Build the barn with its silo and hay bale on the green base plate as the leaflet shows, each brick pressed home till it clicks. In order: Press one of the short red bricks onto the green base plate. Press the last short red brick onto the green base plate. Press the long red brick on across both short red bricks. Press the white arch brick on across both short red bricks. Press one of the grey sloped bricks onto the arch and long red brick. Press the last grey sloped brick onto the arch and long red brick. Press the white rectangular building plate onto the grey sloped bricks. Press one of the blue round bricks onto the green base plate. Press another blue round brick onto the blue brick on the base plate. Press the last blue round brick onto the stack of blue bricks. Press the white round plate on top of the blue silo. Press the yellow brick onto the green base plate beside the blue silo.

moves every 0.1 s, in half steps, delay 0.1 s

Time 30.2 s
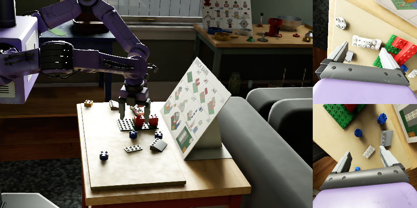C524 R486683610503599513599499488083e430604544 L487698686500600501542501409094e429600728

R481504449492458503500 L504508498
hold
hold
hold
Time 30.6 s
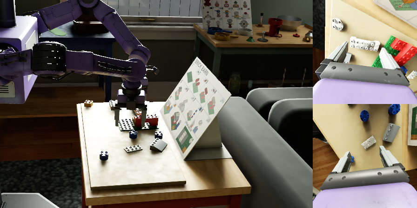C524 R484683603499600509600500506083e428604541 L487699686500600500542500409094e429601728

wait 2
L500508500
L499516502
L500526503
L500532503
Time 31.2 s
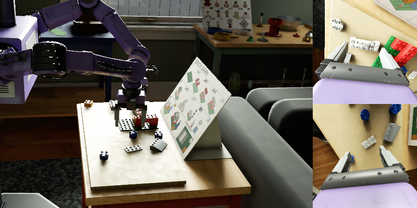C524 R484683603499600509600500506083e428604541 L487700686500600500542500409094e430602728

L499528502
L500522500
hold
hold
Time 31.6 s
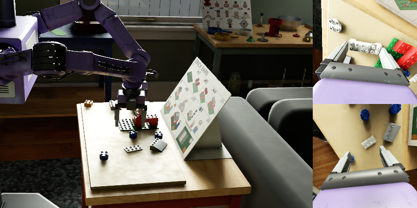C524 R484683603499600509600500506083e428604541 L487704686500600500542500409094e431604727

hold
L500502500500500500481
hold
hold
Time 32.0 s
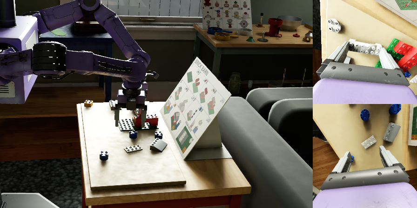C524 R484683603499600509600500506083e428604541 L488704686500600500542500409088e431604727

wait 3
R500502500496488499500 L500490500
R500502500494474498500 L500478497500504500500
R500502500490452496500 L504464490500520500500
R500502500487434497500 L506456481500540500500
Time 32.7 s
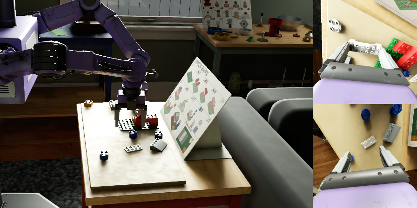C524 R484683603499600507599500514083e429603542 L488702686500600500541500409088e430603727

R500500500487434497500 L512458468500566500500
R500500500491446498500 L514466456500588500500e504492474
R500502500494466498500 L516474451500600500500
L516480448500606500500
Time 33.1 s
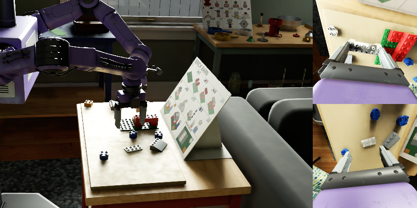C524 R484683603500600501589500545083e430602545 L489695681500600500507500400088e430602724

L519482448500608500500
R500502500 L519486448500610500500
L519488448500610500500
L517492446500610500500
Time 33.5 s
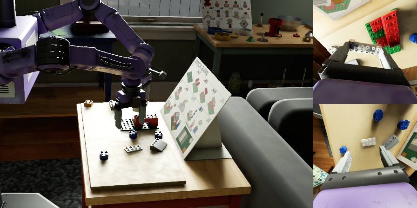C524 R484683603500600500587500550083e430601545 L492692673500600500450500413088e433604719

L516494448500606500500
L516498451500600500500
L513510461498582499500
L509520471498560499500
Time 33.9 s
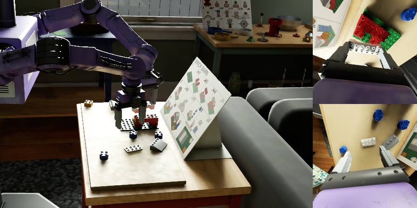C524 R484683603500600500587500550083e430601545 L495691665500600501411500454088e435608713

L506526484500536500500
L504524493
L501518496
hold
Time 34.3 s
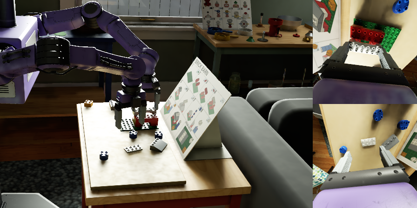C524 R484683603500600500587500550083e430601545 L496695662500600501404500474088e436611711

L500506500
hold
hold
hold
L501506498
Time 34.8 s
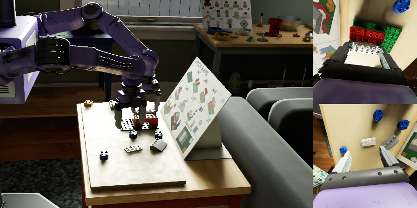C524 R484683603500600500587500550083e430601545 L496695662500600501403500474088e436611711

L503510497
L503512497
L501512498
L498508499
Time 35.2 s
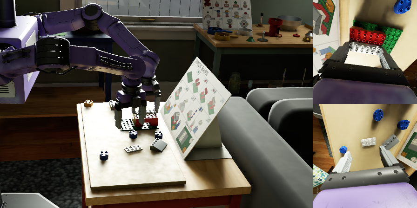C524 R484683603500600500587500550083e430601545 L497697662500600501403500474088e436612711

L494506498
L498506499
L502508501
L500506500
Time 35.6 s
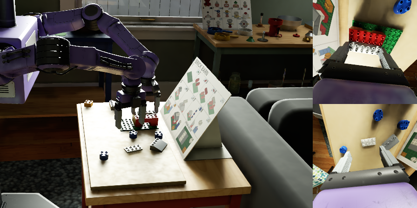C524 R484683603500600500587500550083e430601545 L496697661500600501403500474088e436612711

L497506500
L497508500
R500502500 L500512500
L500522500
L499530502500500503500
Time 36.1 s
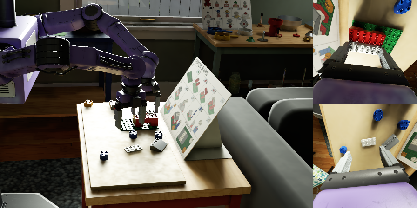C524 R484683603500600500587500550083e430601545 L496697661500600500403500474088e436612711

L499536502
L500534500
L499536502
hold
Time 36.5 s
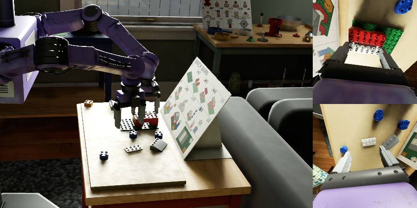C524 R483682603501600500587500550083e430601545 L496698661500600500403500474088e436614710

hold
L500520500e498498496
L500506500500500500500e496486499
L500504500
L500504500500500500510
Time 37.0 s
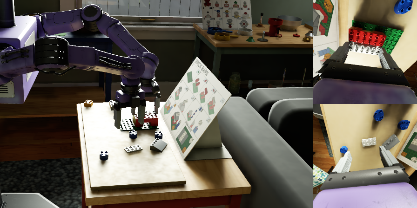C524 R483683603500600500587500550083e430602545 L496698661500600500403500474088e436612710

hold
hold
hold
R503504500500498500500 L499502502
R513508503500490500500 L497492503500498500500
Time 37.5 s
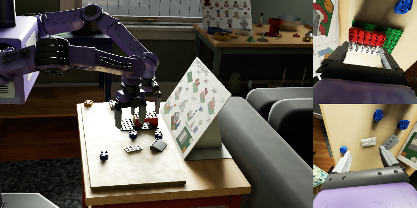C524 R484683603500600500587500550083e430601545 L496698661500600500403500474094e436612710

R529516509500480500500 L492482506498490499500
R557528517500462500500 L478472523494470498500
R583540524500444500500 L462474541488448495500
R601552529500432500500 L444482562485424493500
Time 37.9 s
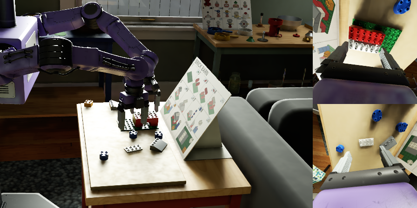C524 R489685604500600500580500560083e434604550 L495695663501600499406501466094e434608716

R610562532500426500500 L431494577482408490490
R604568529500430500500 L421504582482396484500
R591568526501438498500 L417510584483392483500e432436597
R564558518501454498500 L415518583486390480500e432434573
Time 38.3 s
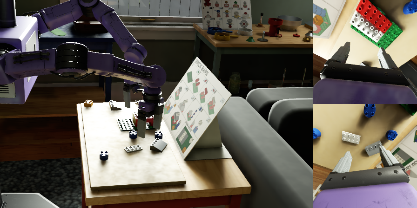C524 R506694609499600500552501586083e443613564 L484693675511599493433502426084e426598733

R541544511501472498500 L415524583489390480500e435436547
R519526506500486497500 L415530583491392479500e444440525
R509514502 L418532580494396479500
L433528566497412482500
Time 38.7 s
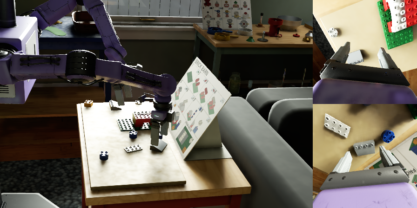C524 R512701611499600500537500593083e446618569 L471697688526597498486501401084e416589739

L448522551499432486500
L471514530499458492500
hold
hold
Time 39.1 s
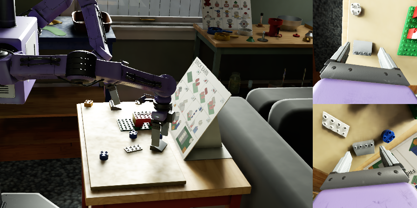C524 R512701611500600500537500593083e446618569 L463700696532594507522500402084e414586739

hold
hold
hold
R500508500
R500516500
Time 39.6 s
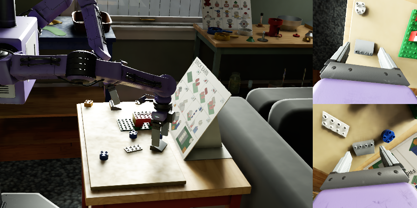C524 R512701611500600500537500593083e446618569 L463700696532594508524500403084e415586739

R498530499
R498540499
R498540499
R498532499
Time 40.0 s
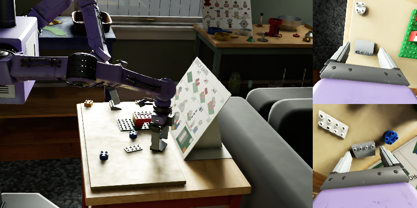C524 R512706611500600500537500593083e446621569 L463700696532594508524500403084e415587739

R500520500
R500510500500500500467
hold
hold
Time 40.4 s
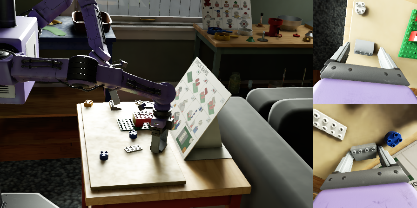C524 R512708611500600500537500593063e446622570 L463700696532594508524500403084e415586739

hold
R500500500
R499488502500502500500
R499474504500508500500
R493458518500528500500
R485452532500550500500
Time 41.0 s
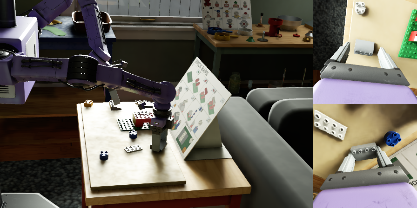C524 R512706611500600500539500592063e446620569 L463700696532594508524500403084e415587739

R477456549500576500500
R472462560500594500500
R468470568500604500500
R468472570502610501500
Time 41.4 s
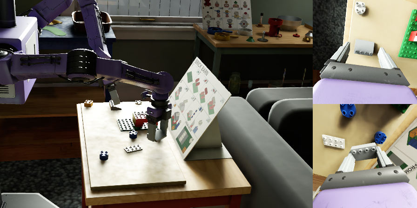C524 R509699619500600500572500570063e446616571 L463700696532594508524500403084e415587739

R467474569502612501500e499470531
R467474569500612500500e498470533
R467478569500612500500
R467482572500612500500
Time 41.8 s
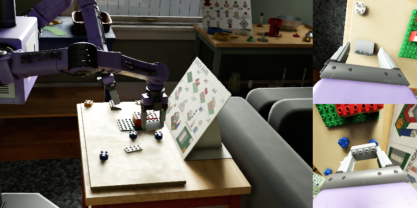C524 R503694629500600500599500516063e446612576 L463700696532594508524500403084e415586739

R467486572500612500500
R468490570500612500500
R468492570500614500500
R468492570500614500500
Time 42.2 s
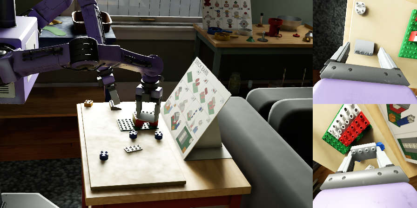C524 R498692641500600500590500457063e446610582 L463700696532594508524500403084e415586739

R468492570500612500500
R468494568500608500500
R473506556500590500500
R479518543500570500500
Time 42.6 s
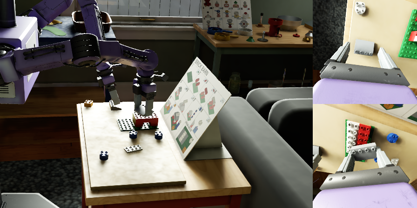C524 R493690652500600500550500413063e445610589 L463700696532594508524500403084e415586739

R488526526500544500500
R494528513
hold
R499514502
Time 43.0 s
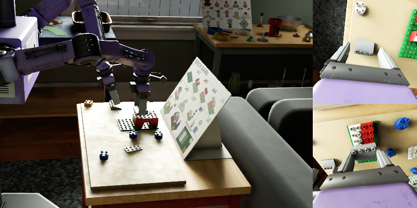C524 R491694656500600500527500404063e446612591 L463700696532594508524500403084e415586739

hold
hold
R500502500
hold
hold
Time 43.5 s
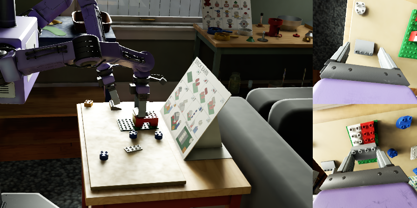C524 R491695656500600500527500404063e446612592 L463700696532594508524500403084e415586739

R497508497
R497512495
R500514494
R505510497
R503506500
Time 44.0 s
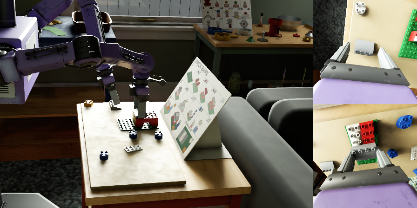C524 R491696656500600500527500404063e446613591 L463700696532594508524500403084e415586739

R499506504500502500500e498494506
R497504500
R498506496
R501506498
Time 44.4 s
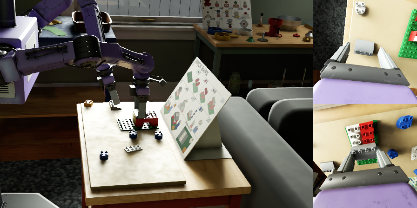C524 R491696656500600500526500403063e446612592 L463700696532594508524500403084e415586739

R503506503
R502508501
R500512500
R500524500
R500536500499500502500
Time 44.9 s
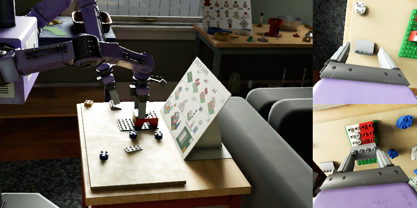C524 R491696656500600500526500403063e446612592 L463700696532594508524500403084e415586739

R500542500497500503500
R500548500
L504506501
hold
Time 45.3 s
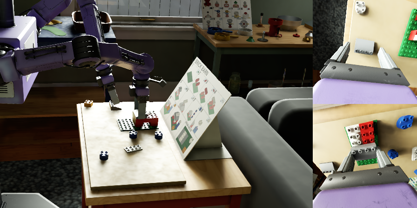C524 R491697656500600500526500403063e446614593 L462699696533594508524500403084e415586739

hold
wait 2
R498522499 L507512501
R498506499500500500500 L509520502
R498502499 L509534502
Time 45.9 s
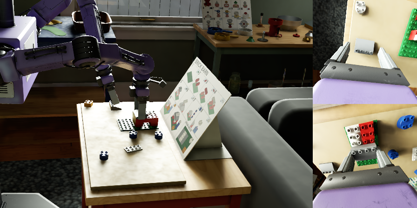C524 R491698656500600500526500403063e446613592 L462700696533594508524500403084e415587739

R500502500500500500512 L507542504
L504540501
L504532501
L502520501
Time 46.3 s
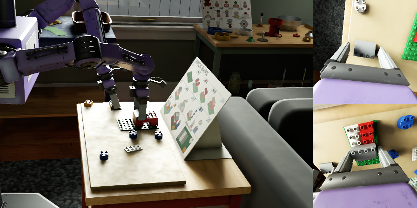C524 R491698656500600500526500403075e446613592 L464706697532594508524500403084e418591738

L500512500500500500466
hold
hold
hold
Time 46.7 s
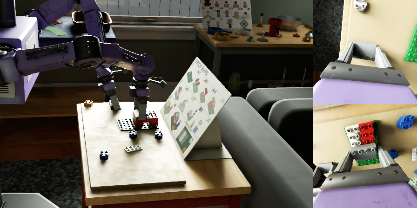C524 R491697656500600500526500403075e446613592 L464707697532594508524500403062e419591738

R500500500
R500490500
R498474499
R500448494
R499430486500498497500 L500502500
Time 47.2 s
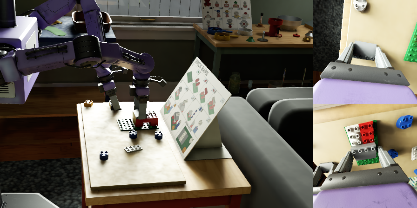C524 R491695656500600500526500403075e445611591 L464707697532594508524500403062e419591738

R498436456502494491500 L501492498
R496458422505490485500 L504478495
R494490384507484480500 L520456480
R491518357508480475477e464466352 L540442463
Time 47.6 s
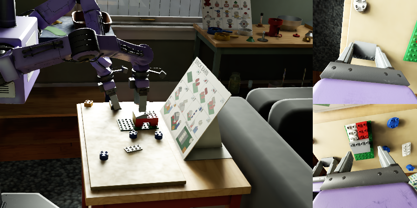C524 R491686648505600501529500404075e443603579 L464705696532594507524500403062e418590738

R490540343511478472500 L565434440
R488554342512478474500 L586436421500498500500
R487562349512480474500 L600440409500498500500
R487564359512480476500 L606446401500498500500
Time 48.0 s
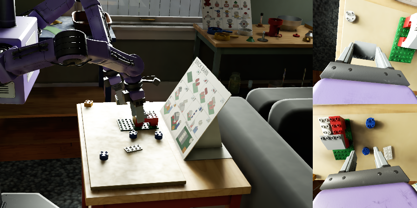C524 R490691624520598508540500408052e436602554 L474695688532594508524500403062e420588731

R489554387510484479500 L610454397
R490542417507488485500 L611460395
R494526452 L606470399498498499500
L599482406
